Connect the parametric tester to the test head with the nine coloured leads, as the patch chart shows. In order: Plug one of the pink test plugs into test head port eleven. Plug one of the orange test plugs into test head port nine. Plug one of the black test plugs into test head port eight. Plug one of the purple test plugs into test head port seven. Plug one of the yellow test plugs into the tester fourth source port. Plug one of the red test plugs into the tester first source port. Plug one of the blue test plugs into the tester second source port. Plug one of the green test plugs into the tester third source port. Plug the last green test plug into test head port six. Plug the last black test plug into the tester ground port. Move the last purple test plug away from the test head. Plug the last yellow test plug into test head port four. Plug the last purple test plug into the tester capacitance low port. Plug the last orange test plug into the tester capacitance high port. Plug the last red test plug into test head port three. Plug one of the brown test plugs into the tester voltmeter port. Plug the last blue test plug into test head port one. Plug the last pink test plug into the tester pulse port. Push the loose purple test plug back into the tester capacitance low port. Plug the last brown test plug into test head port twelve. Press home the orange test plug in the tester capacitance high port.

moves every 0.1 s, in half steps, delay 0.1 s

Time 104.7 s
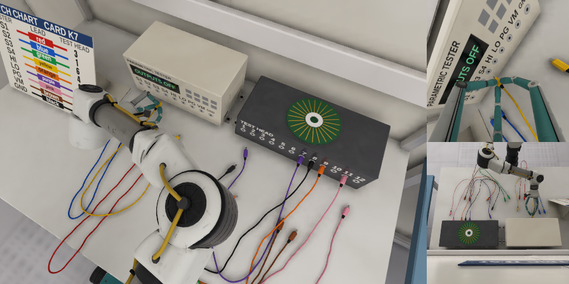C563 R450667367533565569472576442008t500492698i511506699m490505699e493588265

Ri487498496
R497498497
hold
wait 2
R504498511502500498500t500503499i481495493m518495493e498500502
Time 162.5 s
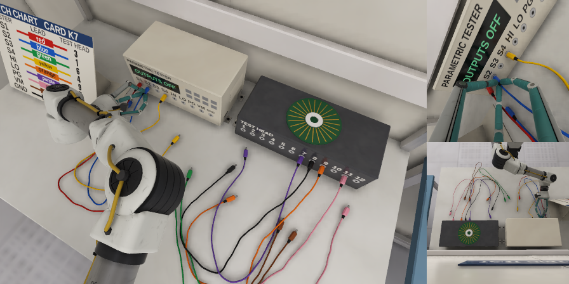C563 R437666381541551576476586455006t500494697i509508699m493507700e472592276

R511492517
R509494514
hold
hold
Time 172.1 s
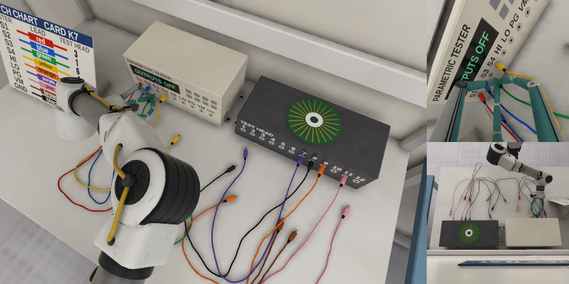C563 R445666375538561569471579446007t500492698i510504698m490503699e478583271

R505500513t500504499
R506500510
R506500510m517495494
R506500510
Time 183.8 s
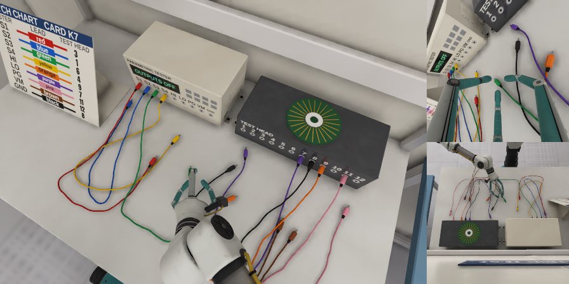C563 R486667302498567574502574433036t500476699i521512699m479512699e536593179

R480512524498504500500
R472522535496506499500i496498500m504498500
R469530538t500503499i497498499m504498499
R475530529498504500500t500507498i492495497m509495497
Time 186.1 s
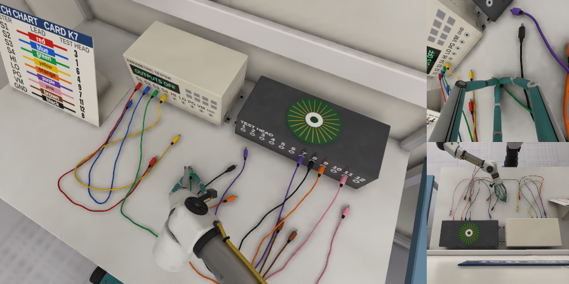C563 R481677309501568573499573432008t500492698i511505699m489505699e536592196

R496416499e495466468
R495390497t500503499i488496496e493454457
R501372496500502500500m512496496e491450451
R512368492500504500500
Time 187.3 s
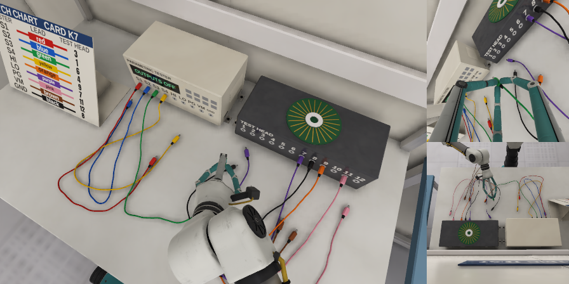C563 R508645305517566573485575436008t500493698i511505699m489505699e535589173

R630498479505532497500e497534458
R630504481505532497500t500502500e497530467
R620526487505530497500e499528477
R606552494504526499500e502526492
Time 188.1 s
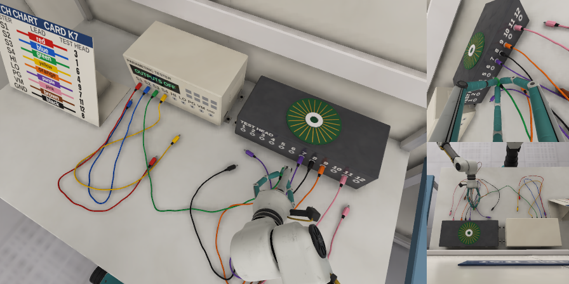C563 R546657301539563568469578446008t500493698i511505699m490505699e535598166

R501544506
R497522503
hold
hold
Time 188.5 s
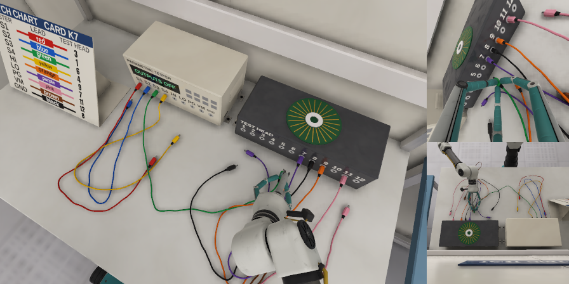C563 R548667303539562567469578446008t500493698i511505699m490505699e536600169

Rt500501500
hold
hold
hold
R496496499
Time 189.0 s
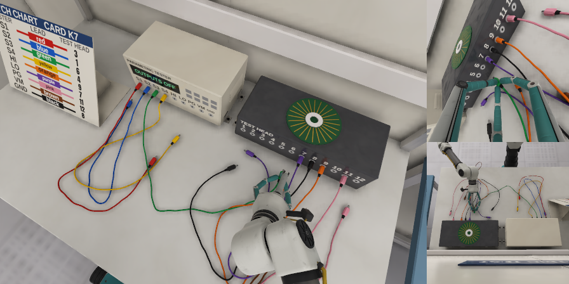C563 R548667303539563567469578446008t500492699i511505699m490505699e536600169

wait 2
R503494513502500498500t500505498i482495493m518495493
R512492527505500497500i481494493m519495493
R522492546507500497500t500505498
R530494556507500497500e505482550
R529494554505500497500e505482550
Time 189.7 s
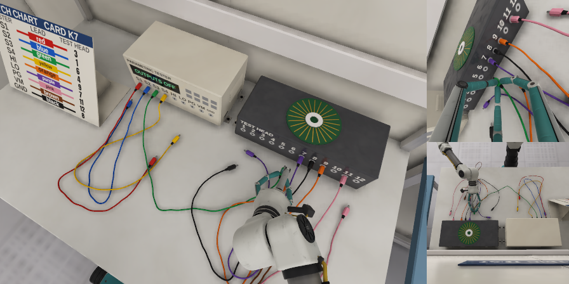C563 R549666307540561569469579447007t500493698i510505699m490505699e536599172

R524494547
R517494535i482495493
R511496525
R508498518t500503499m519496493
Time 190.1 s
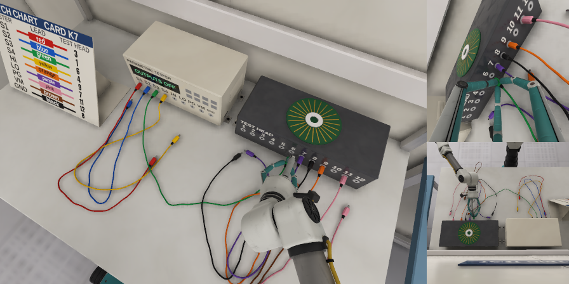C563 R554666315540559570470581449007t500494698i510506699m490505699e537596179

R503500513
R504500511
R504498511
hold
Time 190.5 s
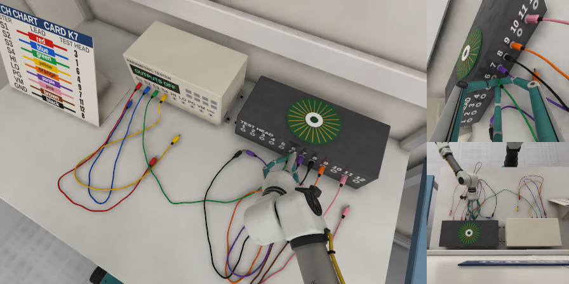C563 R555666317541559570470581449007t500494698i510506699m490506699e537596182

hold
hold
hold
Ri481494493
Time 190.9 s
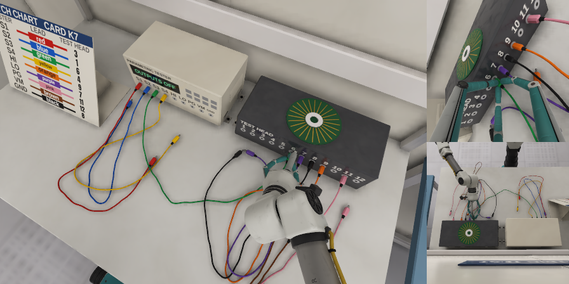C563 R556666318540559570470581449007t500495697i510507699m490507699e537596183

R499498504
Rt500501500
hold
hold
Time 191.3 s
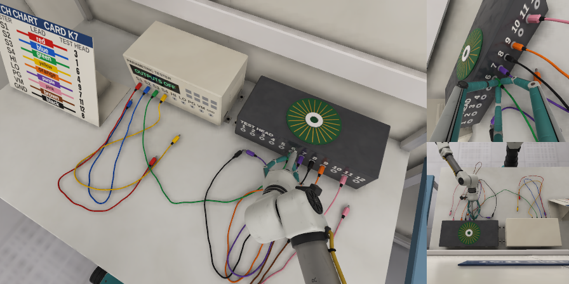C563 R556666318540559570470581449007t500495697i510507699m490507699e537596183

R501496506m519494493
R503496507t500506498i473490488m528490488
R504496509t500508497i471489487m529489487
R506496512i471489486
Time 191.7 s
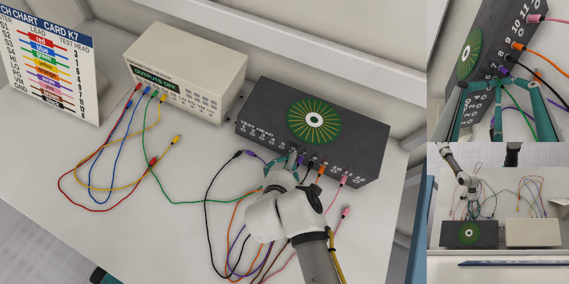C563 R556666318540559570470581449007t500496697i510507699m490507699e537596183

R505496513t500506498i472490488m528490488
R507496516
R507496516t500504499
R507496516t500511495i477484489m524484489
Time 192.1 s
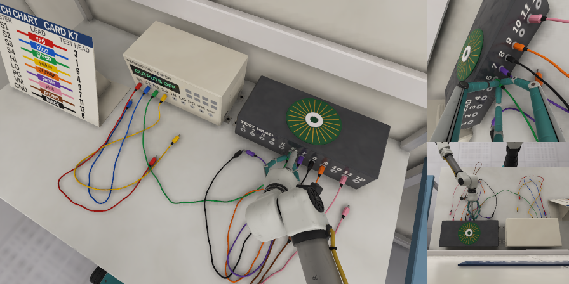C563 R556666319540560570470580449006t500498697i510508699m490508699e537596184

hold
hold
hold
R498496502t500508497i476488490
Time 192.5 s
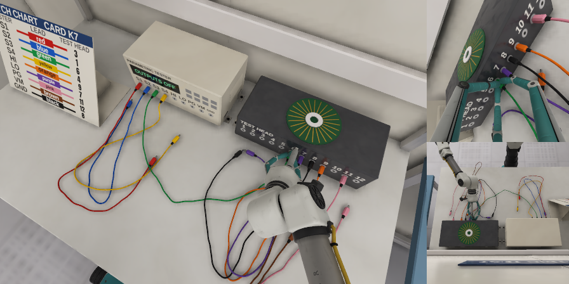C563 R557666320540559570470581449002t500500695i510505698m490505699e537595185

R497494497t500502499i483491493m517491493
R494486492t500491502i495498498m505498498
R489474485t500487504i501502501m499502501
R483460476t500481504i507506501m493506501
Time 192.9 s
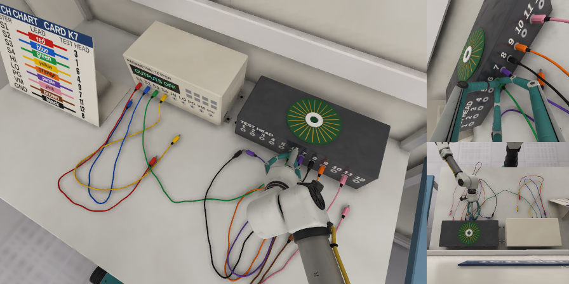C563 R557665320540559570470581449006t500495696i511504699m489505699e537596185

R471452467500502500500t500483503i512509501m488509501
R439460470498512502500t500489501i510507501m490506500e496480491
R403468478495522505500t500496500i504503500
R369480490493532505500m500500499
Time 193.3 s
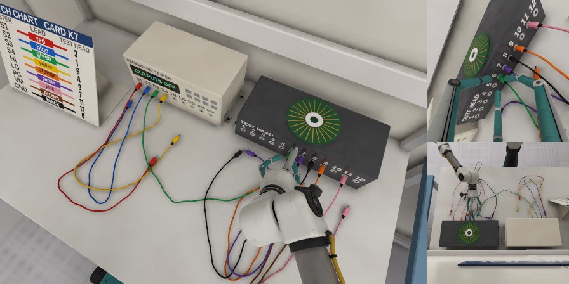C563 R551659315542560568468580450037t500476700i522513700m479513700e537595180

R355488497490540506500
R348494502490544506500e474442650
R349498506490544506500e460444667
R366514519492540506500e448462671
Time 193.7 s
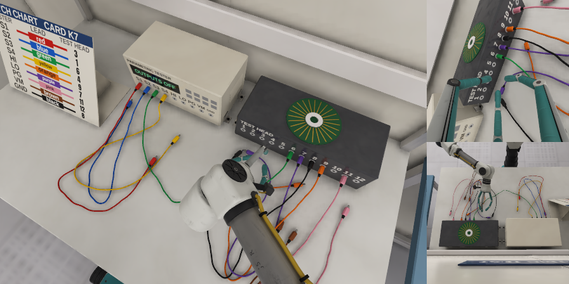C563 R529658314553564555455577454036t500476700i521513700m479512699e534587197

R392536531493534505500e448486656
R436548539495522505500e459506618
R475548537e477518573
R495532523e492516535
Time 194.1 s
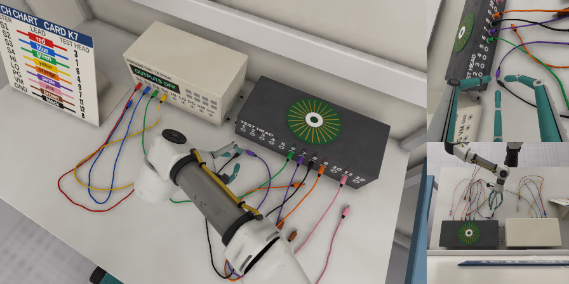C563 R514663318560568543445574460036t500476700i521513700m479512699e526582223

R500516510500502500500e498512516
R499504504e501508504
hold
hold
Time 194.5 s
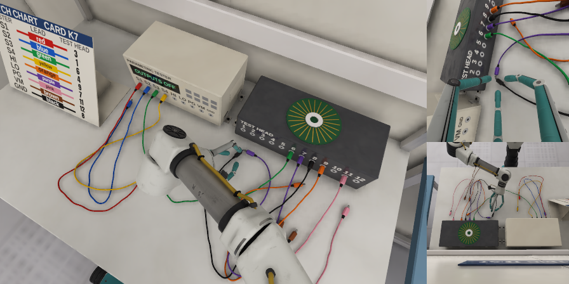C563 R514667320560568542444573461036t500476700i521513700m479512699e525584227

hold
R504506509500494500500t500505500i496497500m503498501
R511514517500488500500
R517524524500482500500i496497500m504498500
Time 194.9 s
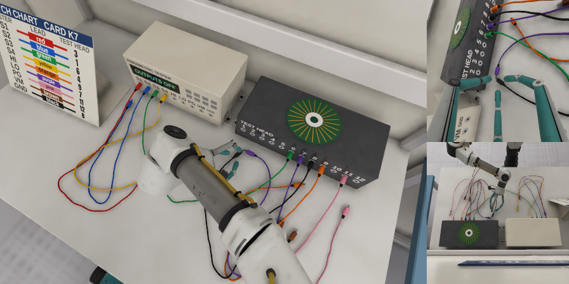C563 R515667321559568543445573460031t500479700i519511700m480511700e525584227

R520528527500478500500t500503499i496498499m504498499
R515530522500482500500t500507498i491495497m509495497
R509532514500488500500t500500501i500500501m501499500
R503532507t500498501i502501501m498501501
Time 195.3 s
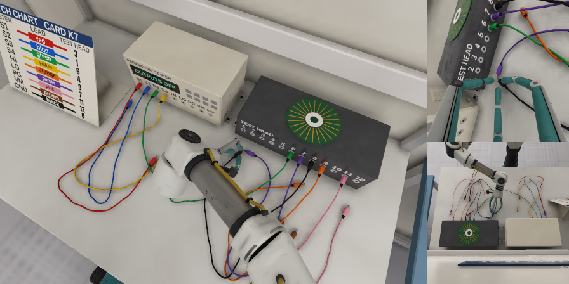C563 R518672326555568548449573454016t500485698i512507698m488507698e527587225

R501528504t500496501
R498518502
Rt500503500i497499500m502499500
R496504499t500505500i496498500m504497500
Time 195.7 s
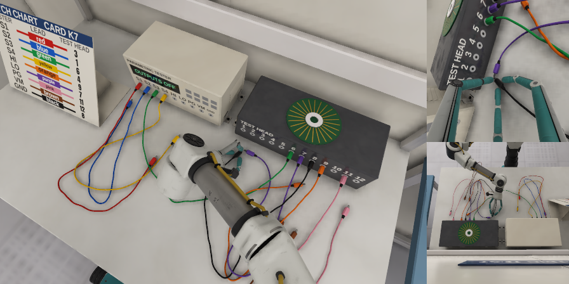C563 R518677327554568549450573454024t500481699i516509699m484509699e527590225

R498504500t500505500i496498500m504498500
Rt500505500i496498500m504498500
R498502500t500505500i496498500m504499500
Rt500501500i499501500m501501500
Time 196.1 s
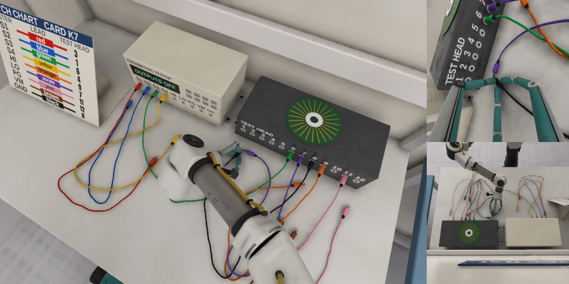C563 R518677327554568549450573454012t500488700i512505699m488505699e527590226

Rt500503498i494498498m506498498
Rt500507497i489496496m511496496
Rm510496496
Rt500505498
Rm510497497
hold
Rt500504499
R493492494
R486478489e499488494
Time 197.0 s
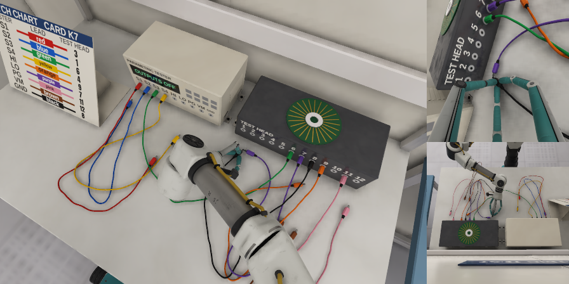C563 R518678327554568549450573454008t500491698i510504699m489504699e527591226

R483450484e502470482
R483416484t500503499i489497496m511497496e502460474
R476394486500496500500e500450465
R463384491502492498500
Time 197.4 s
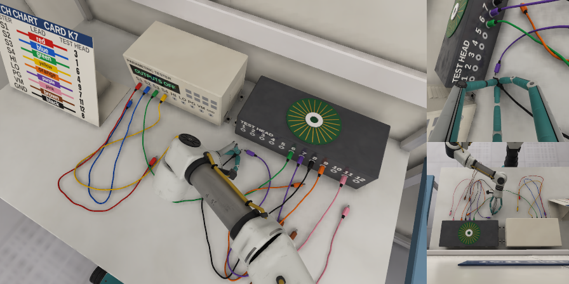C563 R516672325554568550450573454008t500492698i510504699m489504699e527587224

R437402504505482497500t500502500
R409434520507472495500
R388468532508464494500m511498496e481482528
R378490542510460492500t500502499e478490542
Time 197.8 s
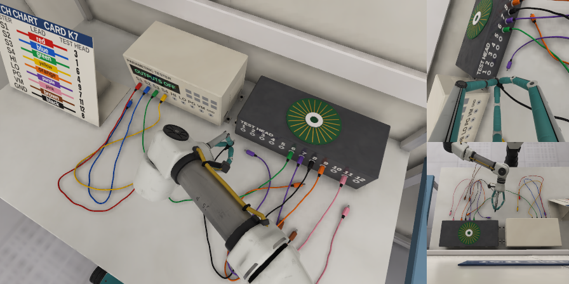C563 R508656325550567555455575451008t500492698i510504699m489504699e526580221

R385516543510462492500i488498496e479502548
R408546544508468494500
R440566539505476495500
R470568530m512497496
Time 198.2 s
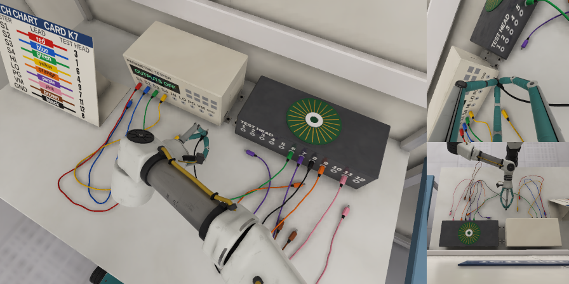C563 R489657333540562568468579447008t500492698i510504699m489505699e522579229

R490552518t500501500
hold
R498512502
Rm512498496
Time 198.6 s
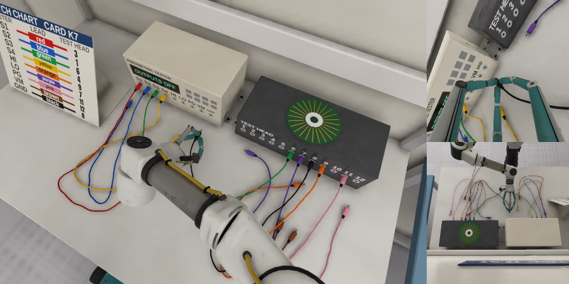C563 R486666337537560571472580446008t500492698i510505699m489505699e521585234

hold
hold
R503496513t500503499i486497495m514496495
R512494529502502500500t500505498i483495493m517495494e494498507
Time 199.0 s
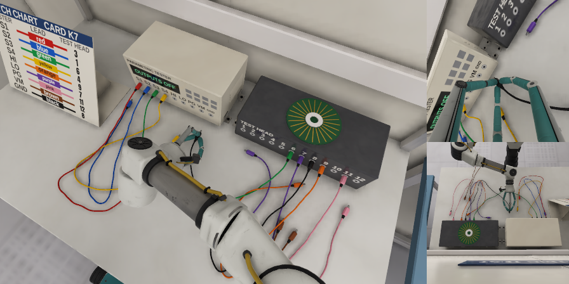C563 R486667337537560571472580446008t500492698i510505699m489505699e521585234

R522494548502504498500i482495493
R527494560502504498500
R528496556m518495493
R524496547
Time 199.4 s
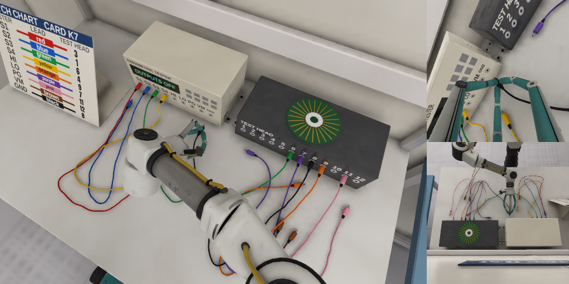C563 R489666344538560571472580447007t500493697i510504699m489505699e520585237

R517496535
R511496525t500503499i482496493
R508498518
R505500513
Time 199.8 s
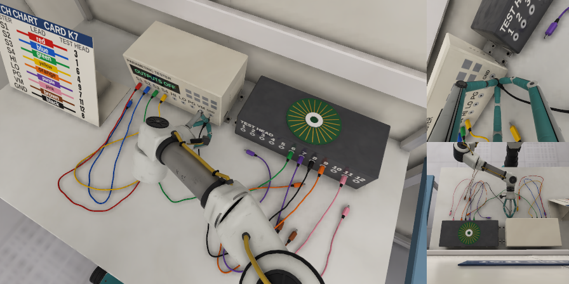C563 R493666350538559571472580448007t500493697i510504699m489505699e519587238

R506500512
R504498509m517495494
R504498509t500502500
hold
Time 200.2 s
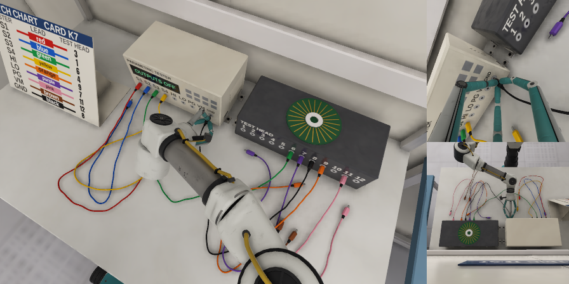C563 R494667352538559571472580448007t500494697i510505699m489505699e519587239

hold
Ri482495493
hold
hold
R503496505t500506498i474491489m525490489
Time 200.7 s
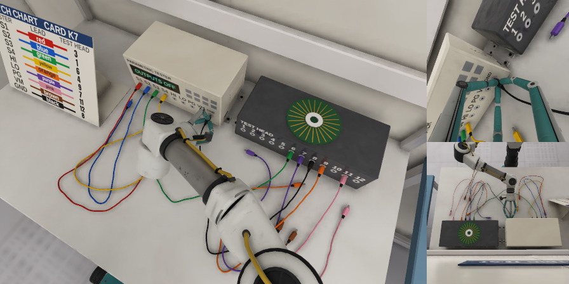C563 R494667353538559571472580448007t500494697i510506699m489506699e519588239

R505496507t500507497i473490487m527490488
R508496510t500507497i472490487
R509496512t500506498i473490488e497500503
R509496514m526490489e497498503
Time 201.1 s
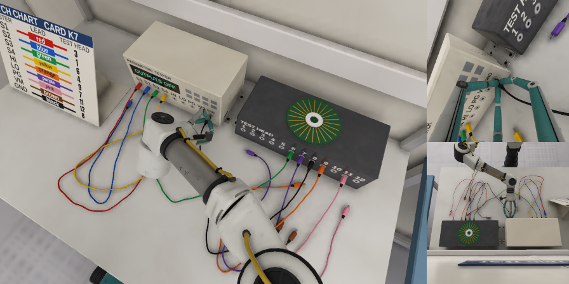C563 R494666353538560571472580448005t500496696i509506698m490506698e519588239

R509496514t500504499i474491488
R511494517
R511496517502502498500
hold
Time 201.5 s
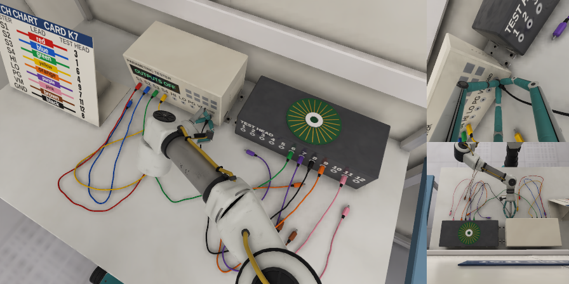C563 R494666354538560571472580447006t500497696i510508698m490507698e519587239

Rm527490488
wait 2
R505498505t500501500i486494495m514495495
R502498502t500499500i500500501m500500501
R500498500i501500500m499500500
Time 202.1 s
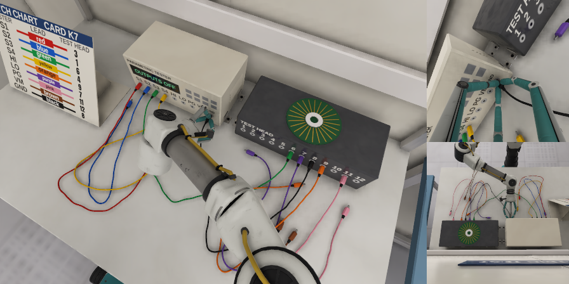C563 R495666354538559571471580448006t500497696i510508698m489507699e519587240

R497496497t500498500i501501500m499500500
R490490490t500497500i501501499m500501499
R486478482t500499500i499500500m502500500
R483466476t500492501i505503500m497503500
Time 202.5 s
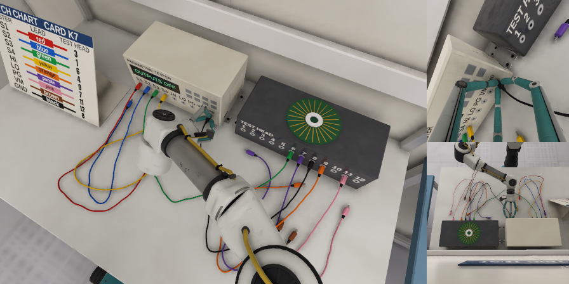C563 R495665354539559571471581448011t500494696i511508698m487508699e519587239

R484458470500498500500t500485502i510505501m491505500
R503458460498488500500t500485502i511505501e527478445
R527464453498476500500t500490502i506502501m496502501e545482410
R554478451496466499500i501499500
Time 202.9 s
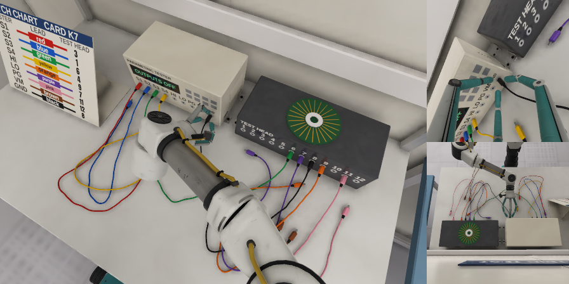C563 R494660349537559572473581447034t500479698i521513699m479513699e520584235

R572488453496458501500m501499500
R582494455494454501500t500499500i499499500
R586496458494452501500
R580494463496454499500e533518384
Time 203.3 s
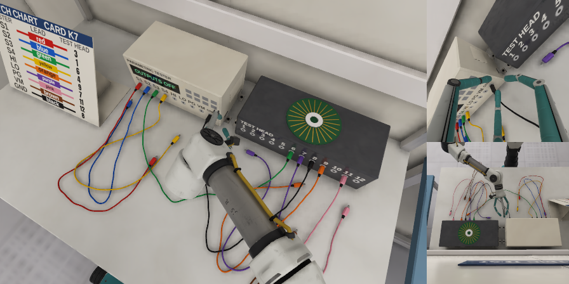C563 R504658342520562576486579440035t500476699i521512699m480512699e530584215

R574492466498456500500
R570492471500460500500
R572492473500462500500e524580423
R572492471500462500500e523600434
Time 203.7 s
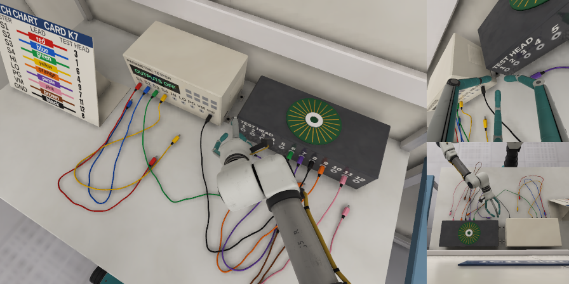C563 R515658336501564577501577436035t500476699i521512699m480512699e534587198

R577496468498458500500e519606445
R582496464498454500500
R585496462498452500500
R585494462498450500500
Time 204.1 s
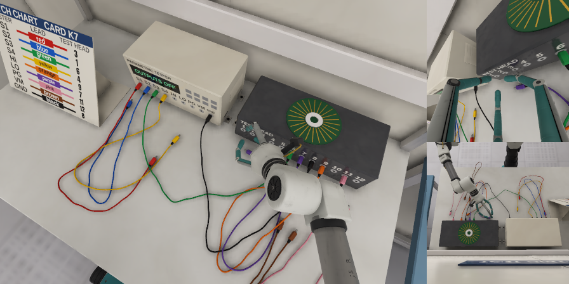C563 R528658331484566574515575436035t500476699i521512699m480512699e538602189

R584494464498450500500
R577496467498450500500
R552516477498456500500
R525536487500464500500
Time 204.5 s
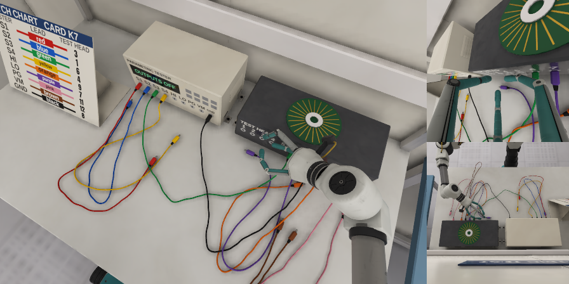C563 R540658325465567565532574441035t500476699i521512699m480512699e538609191

R497546497500476500500
R481544504
R478530505
R485514503
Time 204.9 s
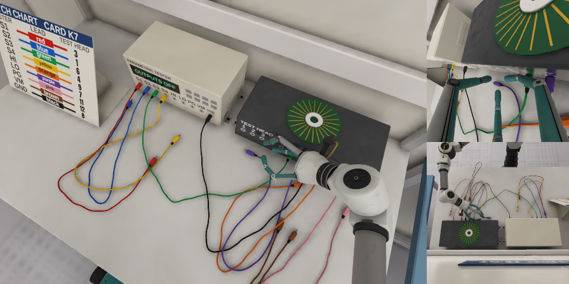C563 R541666324456567560539574446035t500476699i521512699m480512699e537613197

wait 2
Ri500501500
hold
Ri500502500
R494498501t500502500i498500500m502499500
